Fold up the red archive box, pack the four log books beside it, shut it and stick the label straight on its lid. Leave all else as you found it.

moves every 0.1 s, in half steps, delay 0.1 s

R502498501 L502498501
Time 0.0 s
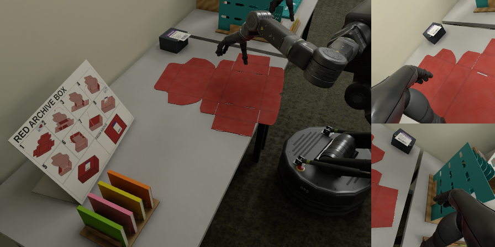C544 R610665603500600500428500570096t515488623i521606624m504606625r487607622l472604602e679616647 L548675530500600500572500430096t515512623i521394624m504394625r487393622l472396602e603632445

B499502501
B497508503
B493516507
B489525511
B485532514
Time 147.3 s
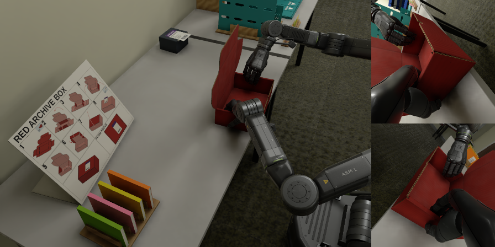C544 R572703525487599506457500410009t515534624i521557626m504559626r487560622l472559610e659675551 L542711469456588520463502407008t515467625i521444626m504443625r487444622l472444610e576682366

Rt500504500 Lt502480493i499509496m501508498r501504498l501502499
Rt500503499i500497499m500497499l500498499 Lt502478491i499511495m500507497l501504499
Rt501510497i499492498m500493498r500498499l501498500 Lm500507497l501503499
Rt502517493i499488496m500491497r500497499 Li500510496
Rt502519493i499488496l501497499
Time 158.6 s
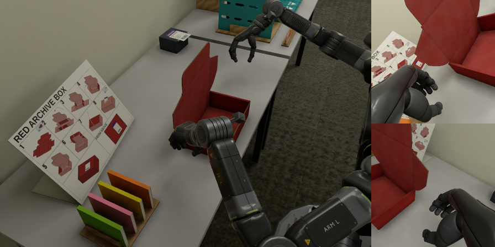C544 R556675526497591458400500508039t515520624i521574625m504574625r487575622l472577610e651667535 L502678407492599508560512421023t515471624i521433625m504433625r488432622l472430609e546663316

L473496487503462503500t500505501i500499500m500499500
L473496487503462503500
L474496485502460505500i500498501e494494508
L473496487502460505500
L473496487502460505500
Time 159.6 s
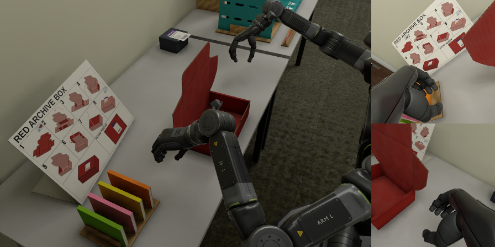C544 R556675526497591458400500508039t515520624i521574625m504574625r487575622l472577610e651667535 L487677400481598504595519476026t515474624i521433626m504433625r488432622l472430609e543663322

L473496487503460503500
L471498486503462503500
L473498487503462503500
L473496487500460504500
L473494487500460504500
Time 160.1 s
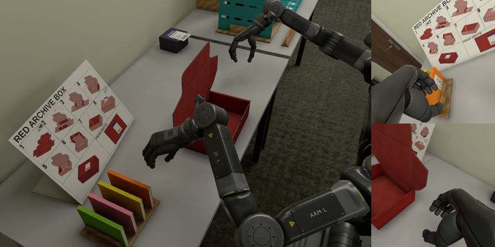C544 R556675526497591458400500508039t515520624i521574625m504574625r487575622l472577610e651667535 L479677397478597500597522509026t515474624i521433626m504433625r488432622l472430609e540664329

L473496487502460505500e488492539
L471498486503460503500e488490539
L471496486503460503500
L471496486502460505500
L473496487502462505500
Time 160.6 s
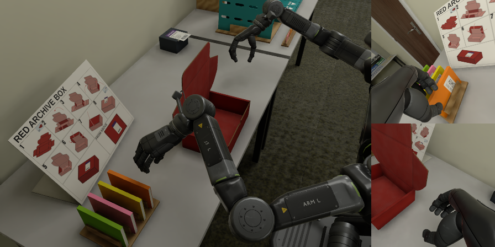C544 R556675526497591458400500508039t515520624i521574625m504574625r487575622l472577610e651667535 L472677393476597493587524542026t515474624i521433626m504433625r488432622l472430609e537662339

L473496487502460505500
L471496486503460503500
L471496486503460503500
L469496485503460503500
L471496486502462505500
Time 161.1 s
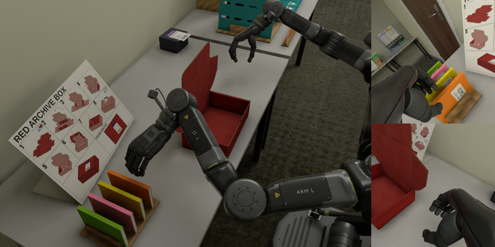C544 R556675526497591458400500508039t515520624i521574625m504574625r487575622l472577610e651667535 L465676390476596488567525569026t515474624i521433626m504433625r488432622l472430609e535660350

L471496486502460505500
L475496487500464504500
L484496491501476503500
hold
hold
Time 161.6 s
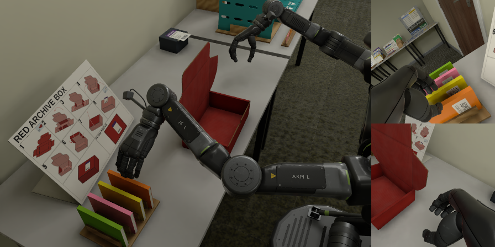C544 R556675526497591458400500508039t515520624i521574625m504574625r487575622l472577610e651667535 L458676387478596482543526586026t515474624i521433626m504433625r488432622l472430609e534656364

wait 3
L501498498
hold
L502498496
hold
hold
L497524501500502500500
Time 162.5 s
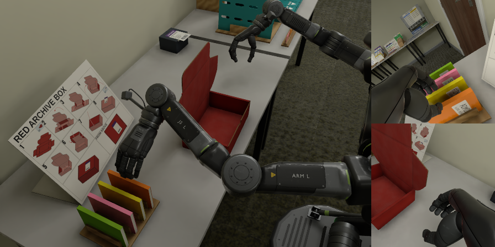C544 R556675526497591458400500508039t515520624i521574625m504574625r487575622l472577610e651667535 L458676387478596482543526587026t515474624i521433626m504433625r488432622l472430609e534656364

L495548502499504502500
L497560503
L497552501e503522499
L500544500
L501538498
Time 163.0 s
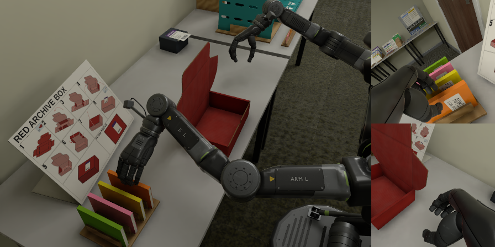C544 R556675526497591458400500508039t515520624i521574625m504574625r487575622l472577610e651667535 L457686388477596482544527586026t515474624i521433626m504433625r488432622l472430609e535661363

L503524497
hold
hold
hold
hold
hold
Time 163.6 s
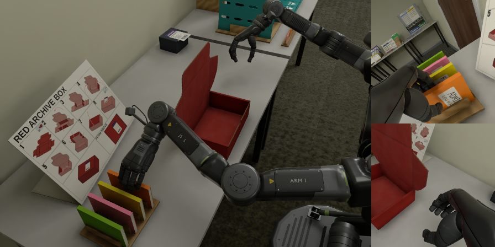C544 R556675526497591458400500508039t515520624i521574625m504574625r487575622l472577610e651667535 L457691388477596482544527586026t515474624i521433626m504433625r488432622l472430609e535664363

Lt500495500i500506500m500504500r500505500l500505500
hold
Lt500495500i500506500m500504500r500505500l500505500
Lt500496500i500501499m500504500r500505500l500505500
Lt499496500m500504500r500505500l500505500
Lt499496500m500504500r500506500l500501500
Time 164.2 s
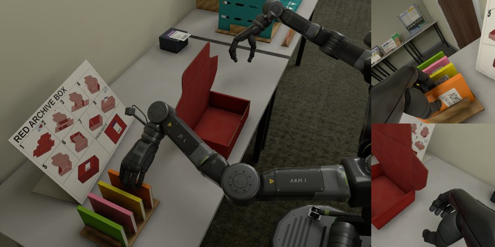C544 R556675526497591458400500508039t515520624i521574625m504574625r487575622l472577610e651667535 L457691388477596482544527586014t516467624i521438625m504438625r487439622l472437609e535664363

L502498501t500496500i500499500m500499500r500500499l500499500
Lt500496500r500499499
Lt500497499i500501500m500502499r500502499l500501500
L503498499500500500500t501491497i500505499m500506499r500503499
Lt502485494i499508498m500508498r501504499
Lt502483493i499508497m500507497r501504499l501502500
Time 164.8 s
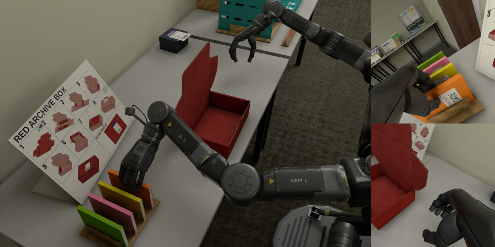C544 R556675526497591458400500508039t515520624i521574625m504574625r487575622l472577610e651667535 L457691388477596482544527586009t515463624i521438625m504439625r487439622l472437609e535664363

Lt502483493i499508497m500508497
Ll501502499
Li500508498r500504498l500503499
Ll500502500
hold
L502494501
L502470501
L502442501m501507497r501503499l500503499
L504408502
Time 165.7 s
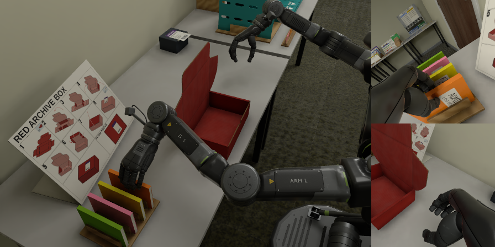C544 R556675526497591458400501508039t515520624i521574625m504574625r487575622l472577610e651667535 L457691388478596482545526585007t515462624i521439625m503440625r487440621l472438610e535663363

L507398499
L520408499506500496500
L534430501513500495500e497444475
L549450503520500493500t500483493r499500500e499418445
R502498496 L568474504526500489500e503408424
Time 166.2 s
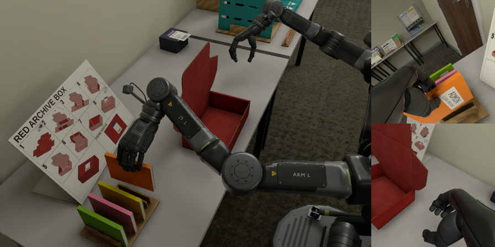C544 R556675526497591458400500508039t515520624i521574625m504574625r487575622l472577610e651667535 L460670389479597486545522586007t516462624i521439625m504441625r488442621l472441609e534652362

L587498503533500483500e509430415
L597514505536502480500e513460415
L596514507538502481500e516478420
L596516509538502481500e518484425
L595518511538502481500e521484429
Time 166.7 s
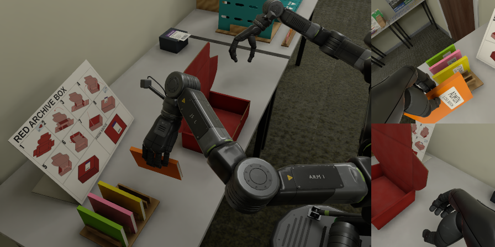C544 R556675526497591458400500508039t515520624i521574625m504574625r487575622l472577610e651667535 L480669392489599512547495588007t516462624i521439625m504441625r487441621l472441609e536638342

L595516515537502483500e522478436
L596516524535500482500e521484444
Re499500502 L589516545534500481500e511494472
L580510569531502482500e499502502
L567506590527502487500e490500530
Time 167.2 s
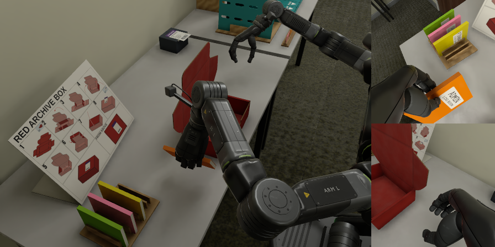C544 R556676525497591458400501508039t515520624i521574625m504574625r487575622l472577610e651667535 L502673399502592540545463581007t516462624i521439625m504441625r487441621l472441609e541634328

L558504602522502489500
L552502606519500491500t499483494i500508497
L550502605519500491500
L551502603518500492500
L549500602518502492500e488504566
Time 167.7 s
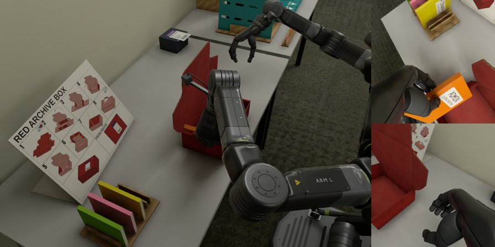C544 R556675526497591458400501508039t515520624i521574625m504574625r487575622l472577610e651666535 L518675426511581557541444572007t515462624i521440624m504441625r487441621l472441609e537635343

L543500606518502494500e491500574
L531502608513500495500e494500582
L521504612508500497500e498502599
L509506599e504502597
L503502562e505500562
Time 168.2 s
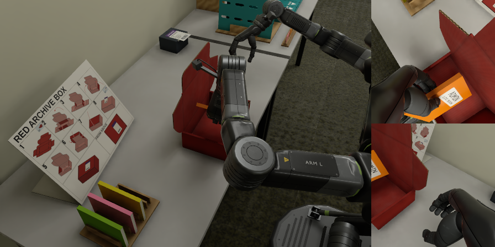C544 R556675526497591458400500508039t515520624i521574625m504574625r487575622l472577610e651666535 L526675450515575565539435565007t515462624i521440624m504441625r487441621l472441609e535635359

hold
hold
hold
hold
hold
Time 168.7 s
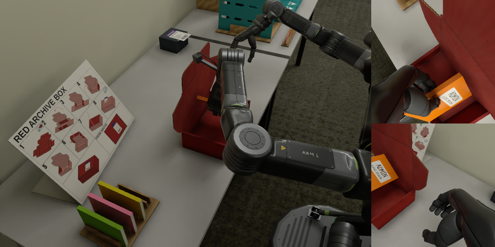C544 R556675525497591458400500508039t515520624i521574625m504574625r487575622l472577610e651666535 L526676458515574565539435565007t515462624i521440624m504441625r487441621l472441609e536635367

L494522504507500494500
L487548510513500490500
L490570509510500491500
L498572506506500496500
L504570502m500507497r501500501
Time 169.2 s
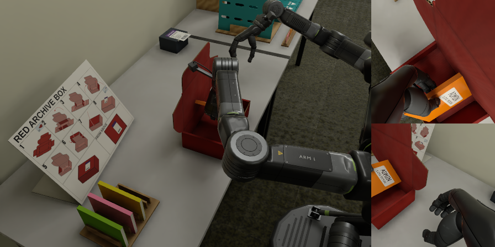C544 R556675526497591458400500508039t515520624i521574625m504574625r487575622l472577610e651666535 L524684460518570569536430562007t515462624i521440624m504441625r487441621l472441609e535641366

L503566499e498530499
L503550499
L502534496t500482493m501507497r500503499
L502516496
hold
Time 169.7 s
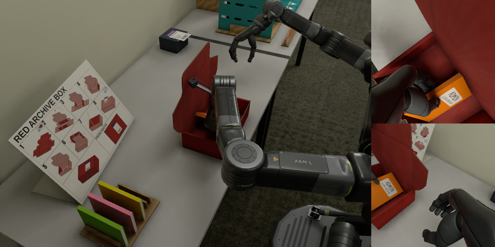C544 R556675526497591458400500508039t515520624i521574625m504574625r487575622l472577610e651666535 L525699461519569570536429561007t515462624i521440624m504441625r488441622l472441609e534648366

hold
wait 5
L500502496495500502500t500491497i500504499m500504499r500501500
L499506493490500504500t499500500i500501500m500501500r500501500
L499510493487500505500t500501500i500499500m500499500r500499500l500499500
L500510496489500506500t500501500i500498500m500498500r500498500l500498500
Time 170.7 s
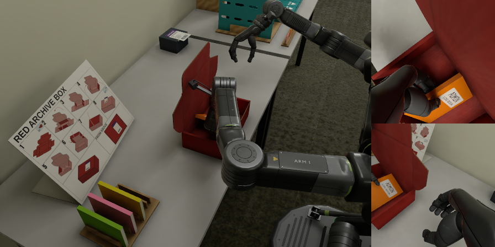C544 R556675526497591458400500508039t515520624i521574625m504574625r487575622l472577610e651666535 L524700460518572567537432563009t515464624i521439625m504441625r487441622l472441609e535648367

L502510496489500506500t500501500i500498500m500497500r500497500l500497500
L502510496489500506500t500502500i500497500m500497500r500497500l500497500
L502510496487500505500t500511500i500490500m500492500r500491500l500493500
L500510496487498505500t500516500i500484500m500487500r500491499l500486500
L499508493487498505500t500517500i500483501m500486500r500488500l501480499
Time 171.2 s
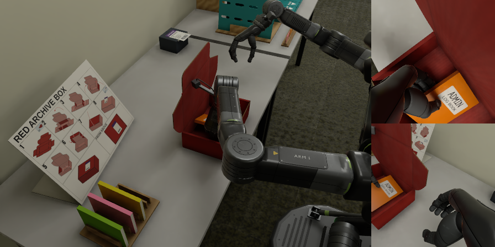C544 R556675526497591458400500508039t515520624i521574625m504574625r487575622l472577610e651666535 L524704459514579559540441570019t515469625i521433625m504435625r487436622l472435609e535647371

L497510490487500505500i500491501m500490500r500489500l502484499
L498510488487500505500i500499500l501491499
L498510488489500506500i500503500r500494499l500500501
L498506488489500506500l499503501
L496502488487500505500r500499500l499504501
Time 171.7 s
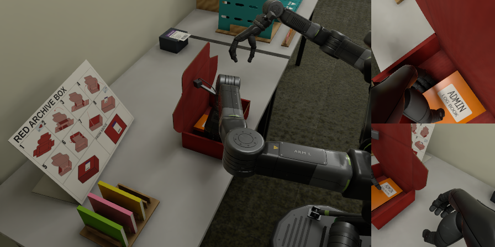C544 R556675526497591458400500508039t515520624i521574625m504574625r487575622l472577610e651666535 L523707458510586551542450576050t515485625i521419626m504421625r487420622l473414608e536647375

L495500485487500505500r500501500
L495496485489500506500l500501500
L497476486492500503500r500501500
L498448488e503468499
L503420488e503454493
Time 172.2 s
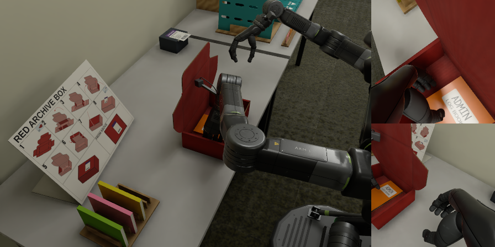C544 R556675526497591458400500508039t515520624i521574625m504574625r487575622l472577610e651666535 L522707454506591542544460580050t515486625i521421626m504420625r487420621l472418609e537645377

L507406483e503450486
L502400473e502454479
L494408463e501456470
L491438470
hold
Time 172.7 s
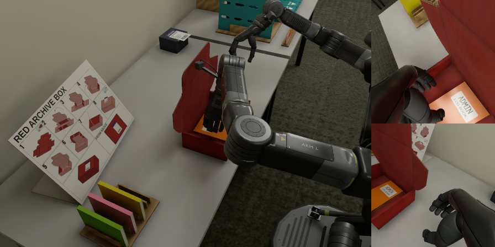C544 R556675526497591458400500508039t515520624i521574625m504574625r487575622l472577610e651666535 L522686450506591542544460580050t515486625i521421626m504420625r487420621l472418609e537634372

hold
L503500499
hold
L494496474t500494500i500506500m500506500r500505500l500506500
L478492433t500489500i500512500m500511500r500511500l500511500
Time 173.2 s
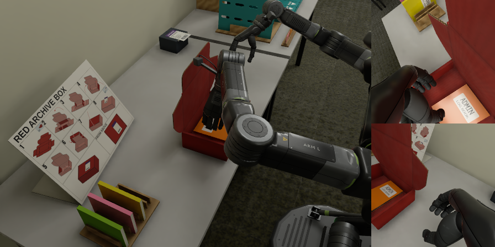C544 R556675526497591458400500508039t515520624i521574625m504574625r487575622l472577610e651666535 L522682448506591542544460580050t515486625i521421626m504420625r487420621l472418609e537632371

L464488399t501496500i500503500m500501500r500507500l500506500
L459488384t501490498i499505499m500502499r500507500l500506500
L461488384t500497500m500505500r500503500l500503500e503500398
L460488386t500497500i500504500m500505500e510498402
L456488391497500503500t500502500i500499500m500501500r500501500
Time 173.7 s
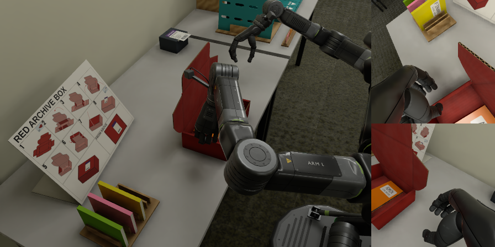C544 R556675525497591458400500508039t515520624i521574625m504574625r487575622l472577610e651666535 L514681426506591542544460580029t515474624i521431625m504429625r487431621l472429609e536633350

L446490395491500505500t500493498i500504499m500501499
L434490404484500507500t500499500i500501500m500502500
L419488417477498510500t500495500i500503500
L410488430471496512500t501490498i500505499m500503500e500486511
L405490442468496515500t500502500i500499500m500500501e498482527
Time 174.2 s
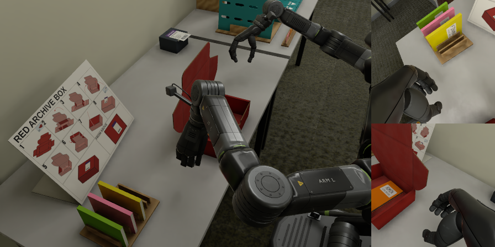C544 R556675525497591458400500508039t515520624i521574625m504574625r487575622l472577610e651666535 L499678402502594534546469583023t515471624i521434625m504432625r487432621l472430609e539633335

L400490448465496518500t499506501m500499500
L399490450464498520500m500499500
L399494450463498517500t500503501
L398494449465496518500
L397492451464496520500
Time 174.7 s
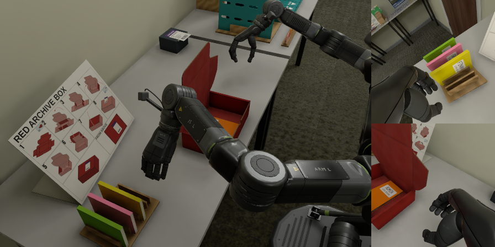C544 R556675526497591458400500508039t515520624i521574625m504574625r487575622l472577610e651666535 L474677388490599506545500589026t515473624i521433625m504433625r487432621l472430609e538631343

L398494449464496520500
L419494460470498516500
L456496480483500510500
hold
hold
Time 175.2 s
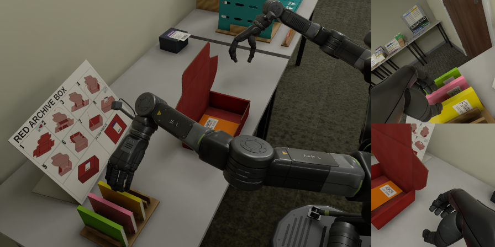C544 R556675526497591458400501508039t515520624i521574625m504574625r487575622l472577610e651666535 L453676376479596481542527587026t515474624i521433625m504433625r487432621l472430609e536634357

hold
hold
hold
hold
L504500502
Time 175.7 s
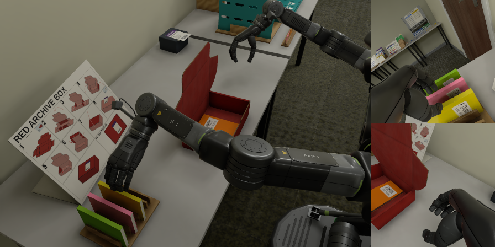C544 R556675526497591458400500508039t515520624i521574625m504574625r487575622l472577610e651666535 L452676377477595480542528587026t515474624i521433625m504433625r487432621l472430609e536634357

hold
hold
hold
L500522496e502506501
L499548493503502499500e496516498
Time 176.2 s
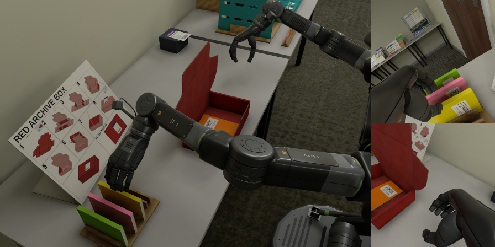C544 R556675526497591458400500508039t515520624i521574625m504574625r487575622l472577610e651666535 L453676377477595480542528587026t515474624i521433625m504433625r487432621l472430609e536634357

L499560493
L500552496
L502542496
L503538499
L503522499
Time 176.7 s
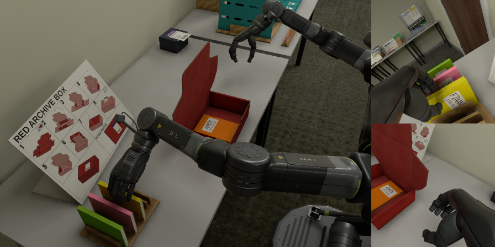C544 R556675525497591458400500508039t515520624i521574625m504574625r487575622l472577610e651666535 L452689376478596481543527586026t515474624i521433625m504433625r487432621l472430609e535639356

hold
L501498498
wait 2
Lt500495500i500504500m500505500r500505500l500505500
hold
Lt500495500i500504500m500505500r500505500l500505500
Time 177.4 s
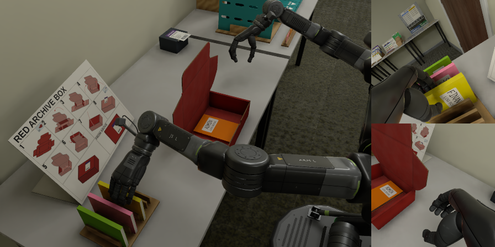C544 R556675526497591458400500508039t515520624i521574625m504574625r487575622l472577610e651666535 L452691376478596482543527586021t515471625i521435625m504435625r487435621l472433609e534641357

Lt500495500i500504500m500505500r500505500l500505500
Lt500496500i500504500m500505500r500505500l500505500
Lt500495500i500504500m500505500r500505500l500506500
Lt500500499i500504500m500501500r500502500l500506500
Lt500500499i500505500r500499500l501500500
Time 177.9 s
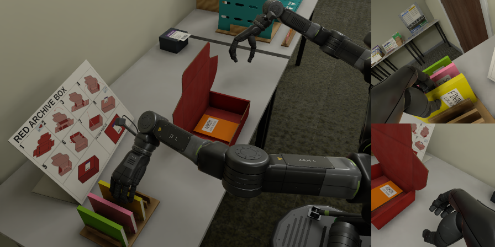C544 R556675526497591458400500508039t515520624i521574625m504574625r487575622l472577610e651666535 L452691376478596482543527586011t515466625i521440625m504441626r487441622l472440609e535641357

Lt500494498i500501499m500502499r500501500l501502499
Lt501486496i500503498m500504498r500502499
Lt502479494i500507497m500506498l500502500
Lt502478493i499509497r501503499
Lm501506498l500503499
Lt502480493i499510497m501507497
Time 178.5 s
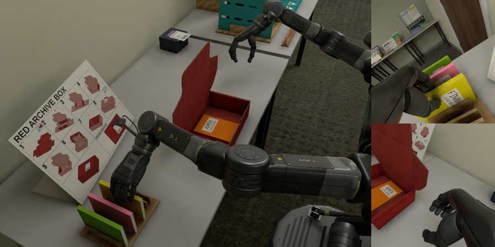C544 R556675526497591458400500508039t515520624i521574625m504574625r487575622l472577610e651666535 L452691376478596482543527586007t515464624i521442625m504442626r487441622l472440610e535641356

hold
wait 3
L503496497
hold
hold
L502468496
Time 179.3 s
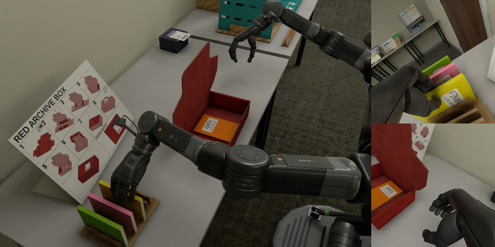C544 R556675526497591458400500508039t515520624i521574625m504574625r487575622l472577610e651666535 L452691376478596482543526586007t515465625i520442625m504442626r488442622l472441609e535640356

L502438496
L503408497
L509398499500500500500e508454506
L529402508508500497500e513448488
L555420518518500492500e516450467
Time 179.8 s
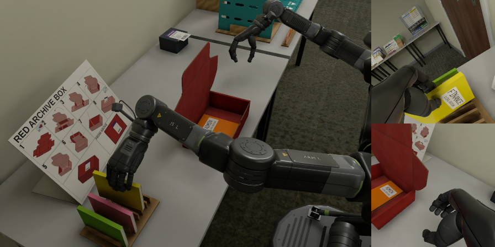C544 R556675525497591458400500508039t515520624i521574625m504574625r487575622l472577610e651666535 L453674376478596482543526586007t516464625i520442626m504443625r488443621l472443609e536634355

L581458525529502488500
L596490529534502486500
L606510533537502483500
L607516535537502483500
L607516535538502481500e511512437
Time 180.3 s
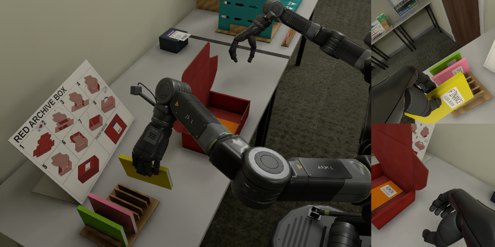C544 R556675525497591458400500508039t515520624i521574625m504574625r487575622l472577610e651666535 L474668384488599507546499589007t516464625i520442626m504443625r488444621l472443609e539627342

L607518535538502481500e511514442
L608518538538502481500e513516447
L604518543537502483500e509518456
L595514558535502484500
L586512574530502484500t500481492i500511495
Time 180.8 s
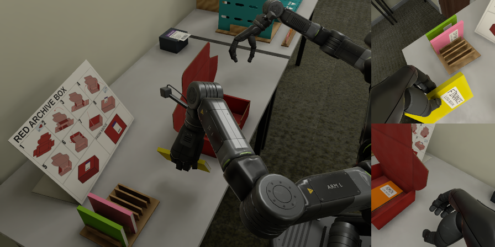C544 R556675525497591458400500508039t515520624i521574625m504574625r487575622l472577610e651666535 L499673395501593537545466583007t516464625i520442626m504443625r488444621l472443609e542631328

L572508592525502487500
L560506602522502489500
L552504606519502491500e481498561
L550502605519502491500e484498560
L550500605521502491500e486496566
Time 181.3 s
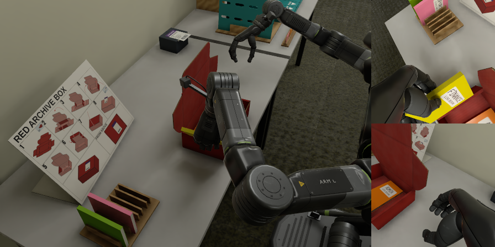C544 R556675526497591458400500508039t515520624i521574625m504574625r487575622l472577610e651666535 L515674419510584554542448574007t516464624i521442625m504443625r488444621l472443609e539632335

L550502605520502493500
L544500609518500494500
L535504610513500495500
L523504613509500495500
L510504606505502498500
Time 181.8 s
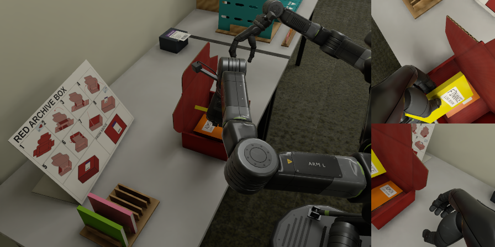C544 R556675526497591458400500508039t515520624i521574625m504574625r487575622l472577610e651666535 L526675446514575564539436566007t516464624i521442625m504443625r488444621l472443609e536633353

L503502571
hold
hold
L499496493
hold
